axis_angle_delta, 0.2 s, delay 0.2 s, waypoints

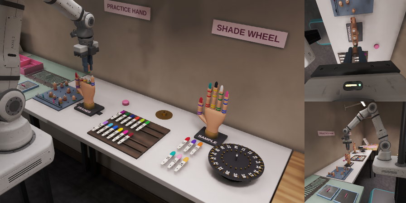R 504 55 1026, 0 0 -100, 100 1 0, 17. Base. Camera -357 -896 1558, 72 49 -49, 58 -82 4

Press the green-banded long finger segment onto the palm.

position: 0.0 0.2 -3.1; rotation: 0.05 -0.94 0.34 0.3; gripper: 0.0
base: 0.0 0.0 0.0
